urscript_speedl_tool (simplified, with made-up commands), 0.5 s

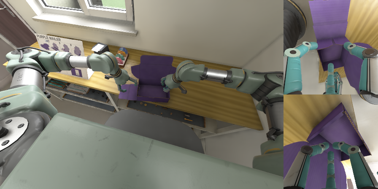R 164 537 383, -18 93 31, -96 -9 -27, 15, tips 0 -14 147, 12 7 147, -17 10 147. L -86 510 379, 29 94 19, -39 -7 92, 74, tips 0 45 147, 39 -22 146, -39 -22 146. Base. Head 15 59. Camera 660, 0 86 51, 100 0 0

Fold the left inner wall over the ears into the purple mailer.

right: speedl(in_tool([-0.038, 0.046, 0.020, -0.01, 0.29, -0.67]), a=5)
right: rq_move(232)
right: set_thumb([0.000, -0.003, 0.002])
right: set_index([0.004, 0.002, 0.002])
right: set_middle([0.017, -0.009, 0.002])
left: speedl(in_tool([-0.003, 0.025, -0.003, -0.33, -0.21, -0.20]), a=5)
left: rq_move(122)
left: set_thumb([0.000, 0.000, 0.000])
left: set_index([0.000, 0.000, 0.000])
left: set_middle([0.000, 0.000, 0.000])
set_base([0.000, 0.000, 0.000])
set_head([0.00, 0.00])
